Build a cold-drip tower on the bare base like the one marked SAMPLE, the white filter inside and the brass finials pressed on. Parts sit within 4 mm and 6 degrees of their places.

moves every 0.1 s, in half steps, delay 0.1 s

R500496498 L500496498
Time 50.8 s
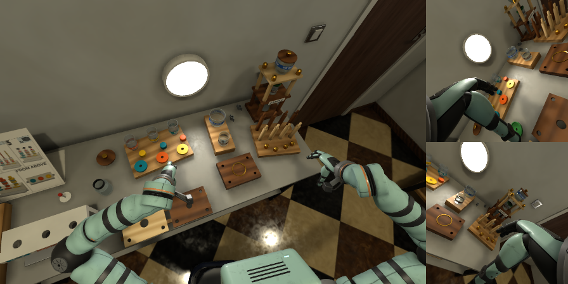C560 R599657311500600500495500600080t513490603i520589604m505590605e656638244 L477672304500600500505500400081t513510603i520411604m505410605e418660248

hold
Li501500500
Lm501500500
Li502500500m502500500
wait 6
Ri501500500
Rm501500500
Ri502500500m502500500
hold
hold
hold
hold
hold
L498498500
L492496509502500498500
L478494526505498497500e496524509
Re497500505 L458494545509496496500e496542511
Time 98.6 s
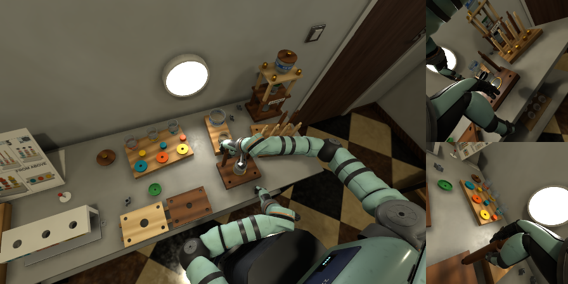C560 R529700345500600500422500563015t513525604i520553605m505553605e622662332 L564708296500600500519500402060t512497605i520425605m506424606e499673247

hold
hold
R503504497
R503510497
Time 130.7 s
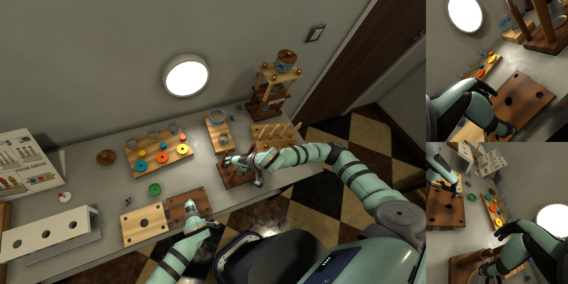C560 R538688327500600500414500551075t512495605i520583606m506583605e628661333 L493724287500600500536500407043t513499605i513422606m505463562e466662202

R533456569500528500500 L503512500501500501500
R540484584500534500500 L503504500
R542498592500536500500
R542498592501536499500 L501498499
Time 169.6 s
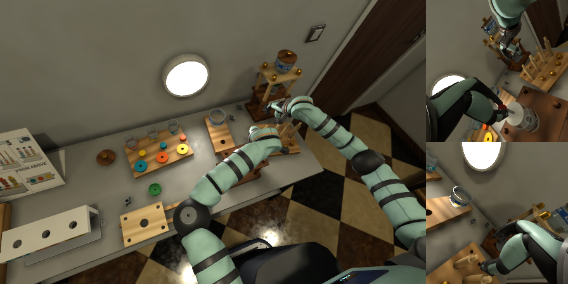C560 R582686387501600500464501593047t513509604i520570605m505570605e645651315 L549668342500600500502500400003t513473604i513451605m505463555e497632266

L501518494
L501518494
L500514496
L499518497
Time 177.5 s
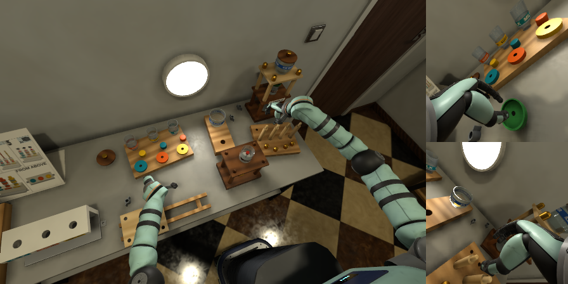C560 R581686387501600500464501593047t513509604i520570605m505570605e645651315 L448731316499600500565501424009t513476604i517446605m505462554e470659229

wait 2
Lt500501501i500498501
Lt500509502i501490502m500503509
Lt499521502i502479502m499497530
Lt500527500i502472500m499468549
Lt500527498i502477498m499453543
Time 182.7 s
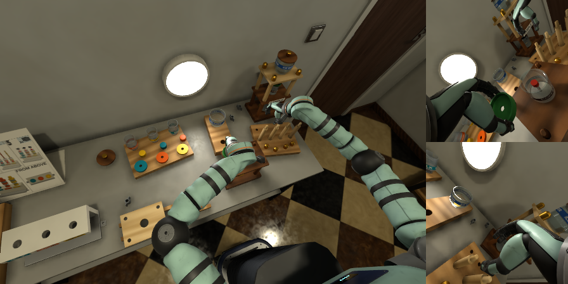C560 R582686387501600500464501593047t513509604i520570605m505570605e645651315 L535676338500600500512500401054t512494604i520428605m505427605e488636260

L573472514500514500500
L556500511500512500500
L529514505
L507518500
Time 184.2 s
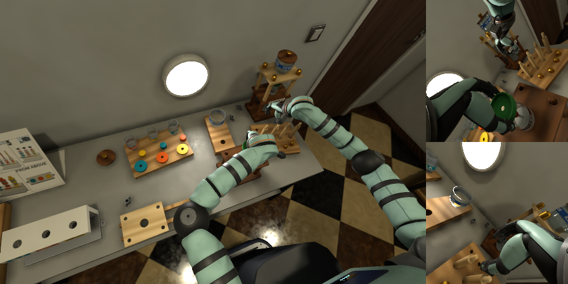C560 R582686387501600500464501593047t513509604i520570605m505570605e645651315 L549675341500600500502500400054t513494605i520428605m505427605e496637266

hold
hold
L505510496
L505522496
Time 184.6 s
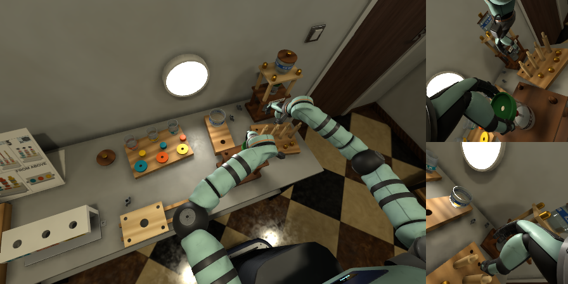C560 R582686387501600500464501593047t513509604i520570605m505570605e645651315 L550677341500600500502500400054t513494605i520428605m505427605e496638266

L503522495
L502516497
L499510497
L499504497
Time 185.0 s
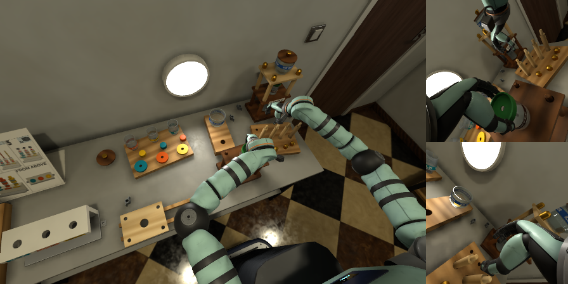C560 R582686387501600500464501593047t513509604i520570605m505570605e645651315 L550681341500600500502500400054t513494605i520428605m505427605e497640265

L499500497
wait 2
Lt500494500i499503500m500503500
Lt500499500i500501500m500501500
Lt500501500i500499500m500499500
Lt500501500i500498500m500498500
Lt500502500i500497500m500497500
Lt500503500i500497500m500497500
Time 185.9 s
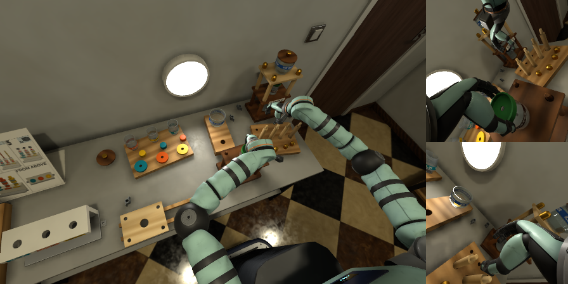C560 R582686387501600500464501593047t513509604i520570605m505570605e645651315 L550681341500600500502500400059t513496605i520425605m505425605e496641265

Lt500508500i500491500m500492500
Lt500509500i500491500m500491500
hold
hold
hold
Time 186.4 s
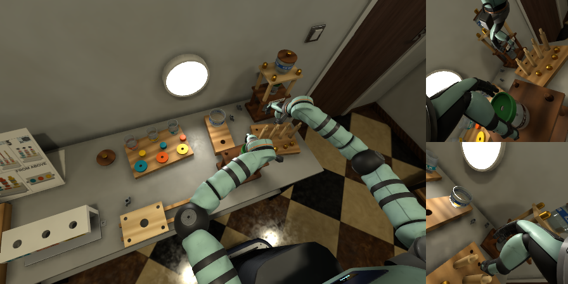C560 R582686387501600500464501593047t513509604i520570605m505570605e645651315 L550681341500600500502500400077t513506605i520416605m505416605e496641265

hold
R501516498 L499470497
R501534498 L501446491
R501536498 L501444466
R500530496502500501500 L504452437
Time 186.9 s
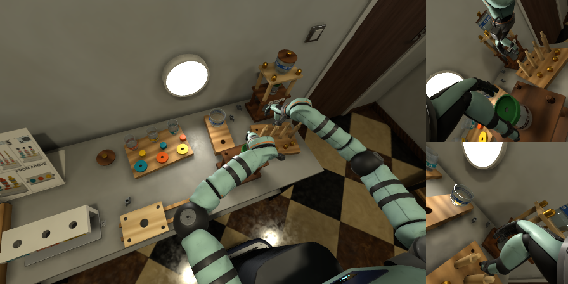C560 R582691388501600500464501593048t513509604i520570605m505570605e644653315 L550674340500600500502500400078t513506605i520416605m505415605e495636265

R500520496 L503476414
R500510496 L505500399
R499504497 L505512395
R499502497 L507516396
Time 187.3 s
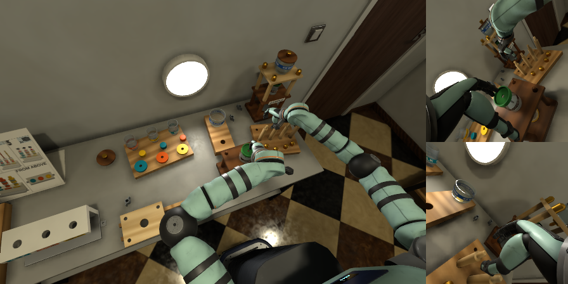C560 R582696387501600500464500593048t513509604i520570605m505570605e644655314 L551671321500600501502501400077t513506605i520416605m505415605e486633259

L507516396
L507514400
L507510416
L504508437
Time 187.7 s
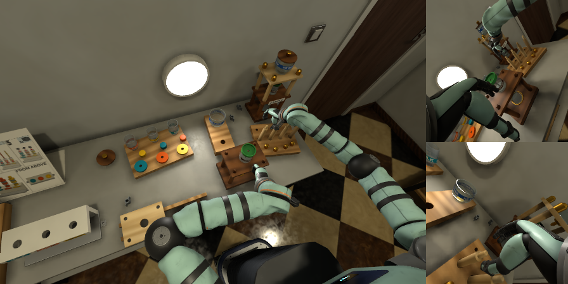C560 R582696387501600500464500593048t513509604i520570605m505570605e644655314 L553675298500600501502501400077t513506605i520416605m505415605e481632254

L501504466
hold
hold
hold
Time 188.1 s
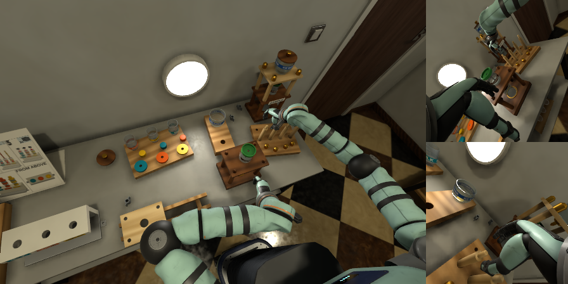C560 R582696387501600500464500593048t513509604i520570605m505570605e644655314 L553676294500600501502501400077t513506605i520416605m505415605e480632253

hold
hold
R502496497 L502498497
L504498498
hold
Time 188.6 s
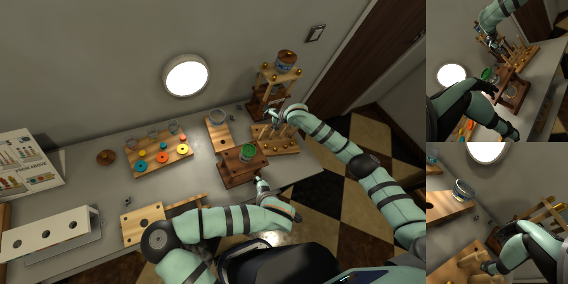C560 R582696387501600500464500593048t513509604i520570605m505570605e644655314 L553676294500600500502500400077t513506605i520416605m505415605e480632254

hold
hold
R502520497t500506500i500495500m500495500
R504546498
R503558499i500495500
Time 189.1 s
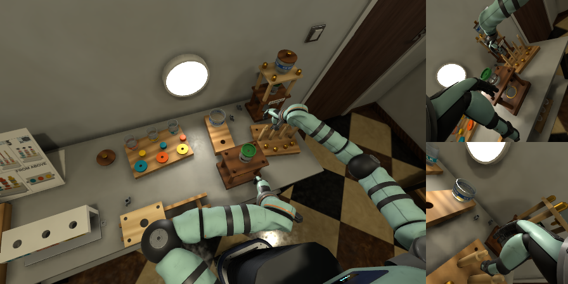C560 R582702387501600500464500593041t513513604i520566605m505567605e644658313 L553676294500600500502500400077t513506605i520416605m505415605e480632254

R501560498t500504500i500495500m500495500
R499550497t500504500i500495500m500495500
R499532497i500494500
R502514497t500504500i500494500m500495500
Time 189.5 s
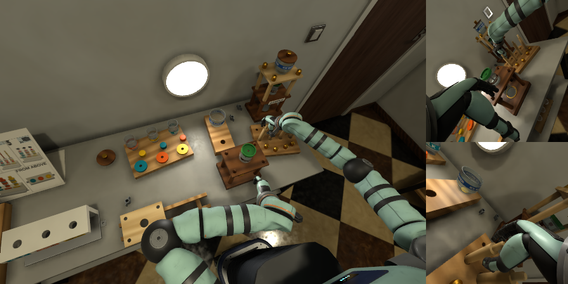C560 R582713388501600500464500593031t513517604i520561605m505561605e641662311 L553676294500600500502500400077t513506605i520416605m505415605e480632254

Ri500494500m500495500
Rt500504500i500494500
Rt500504500i500494500m500495500
Rt500504500i500497500m500496500
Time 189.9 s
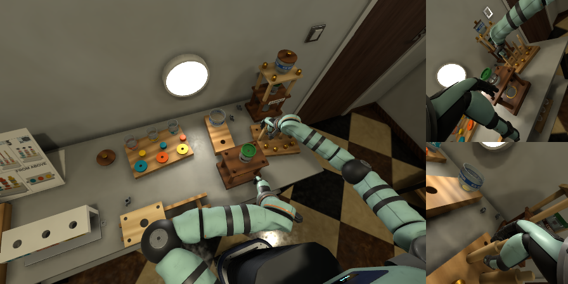C560 R583714388501600500464500593022t513520604i520554606m505557605e641662311 L553676294500600500502500400077t513506605i520416605m505415605e480632254

Rt500504500m500496500
Rt500501500i500498499m500499500
Rt500505498i499495498m500498499
Rt501509497i499493498m500497498
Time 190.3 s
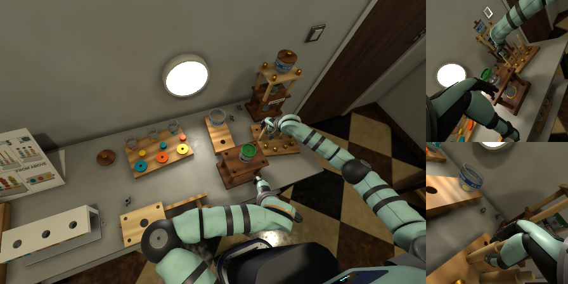C560 R583714388501600500464500593018t513522605i520552605m505553605e641662311 L553676294500600500502500400077t513506605i520416605m505415605e480632254

hold
Rt501510498m500497499
Ri499494498
Rt501511498i499493498m500496499
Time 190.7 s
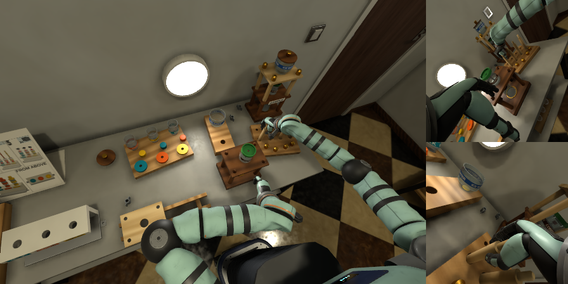C560 R583714388501600500464500593015t512524604i520552605m505553604e641662311 L553676294500600500502500400077t513506605i520416605m505415605e480632254

R499494497i499492498m500495499
R499476497t502512497
R500454496i498492498
R500436493t502513496
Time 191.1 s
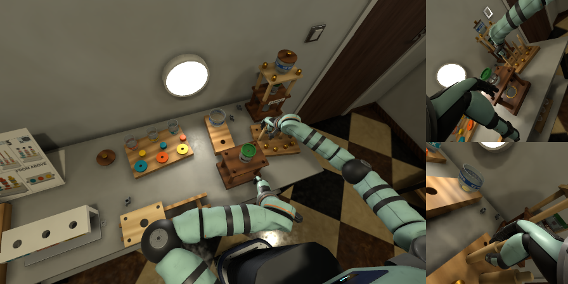C560 R582711388501600500464500593015t512524604i521551606m506552605e642661312 L553676294500600500502500400077t513506605i520416605m505415605e480632254

R495422488500498500500i498492497m499495497
R484414475500496500500t502514496i498491497m499494497e512468511
R471410458499494502500t502515495
R465410448499492502500i498490497
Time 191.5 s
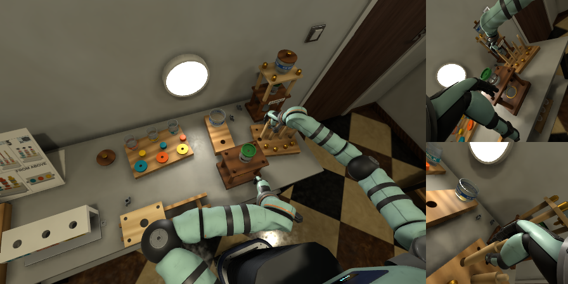C560 R579691383500600501462499592015t512524604i520551606m505552604e646655314 L553676294500600500502500400077t513506605i520416605m505415605e480631254

R463412444498490499500
R461412443498490499500
R461414443499490502500
R461414443499490502500
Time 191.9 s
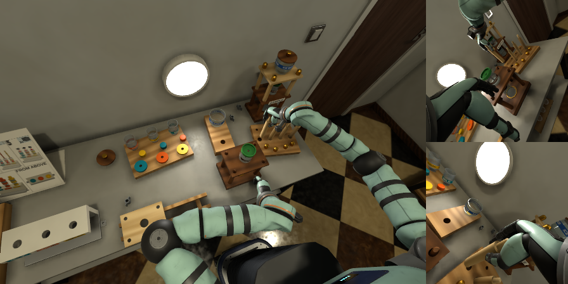C560 R572675372500600501456499590014t512524604i520551606m505552604e645649316 L553676294500600500502500400077t513506605i520416605m505415605e480632254

R461416443498490499500
R465438448498490499500
R470468455500492500500
R481496473
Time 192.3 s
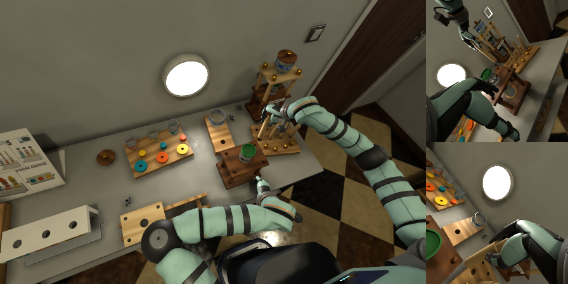C560 R564661361500600500450500586014t512524604i520551606m505552604e641643317 L553676294500600500502500400077t513506605i520416605m505415605e480632254

R494512490
R502514497497500501500
R504508498
R501502498
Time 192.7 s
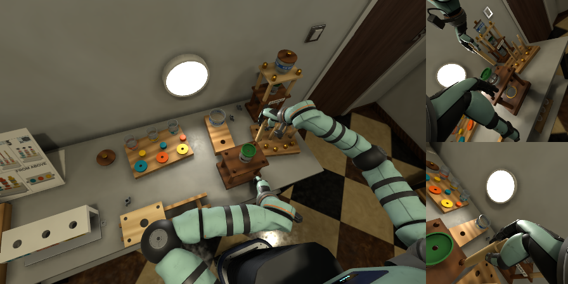C560 R562663359500600499449500586014t512524604i520551606m505552604e641644317 L553676294500600500502500400077t513506605i520416605m505415605e480632254

hold
hold
hold
R499500497
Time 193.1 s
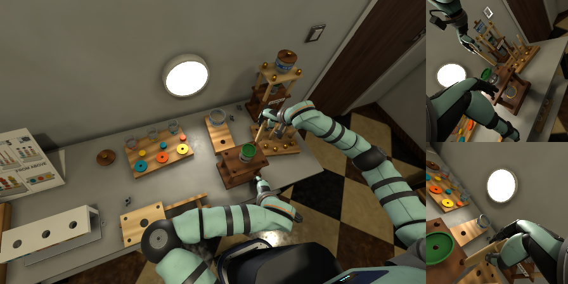C560 R562663359500600499449500586014t512524604i520551606m505552604e641644317 L553676294500600500502500400077t513506605i520416605m505415605e480632254

R495504497
R495506497
R495506497
R496504495
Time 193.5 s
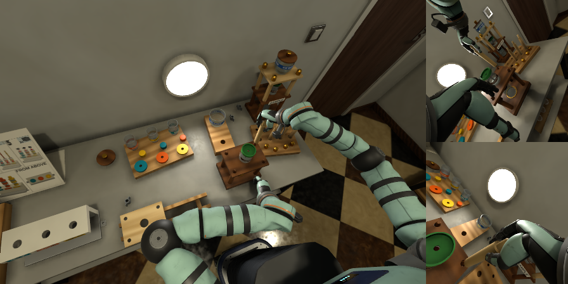C560 R561666359500600499449500586014t512524604i520551606m505552604e640645317 L553676294500600500502500400077t513506605i520416605m505415605e480632254

hold
R501498498
hold
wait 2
R500502496
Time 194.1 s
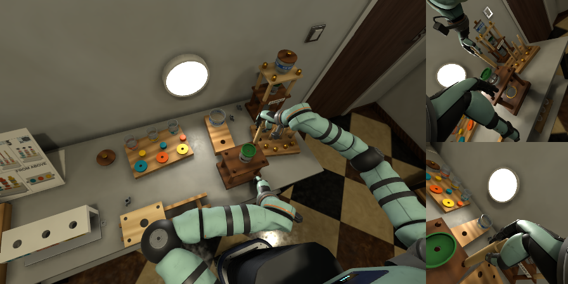C560 R561666359500600499449500586014t512524604i520551606m505552604e640646317 L553676294500600500502500400077t513506605i520416605m505415605e480632254

R500508496
R501512498
R503512499
R504512498
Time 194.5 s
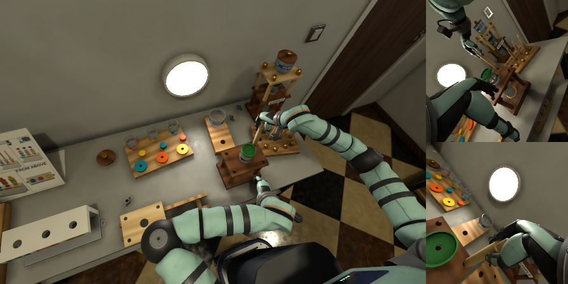C560 R561669359500600499449500586014t512524604i520551606m505552604e640647316 L553676294500600500502500400077t513506605i520416605m505415605e480632254

R505512496
R504508498
R504504498
hold
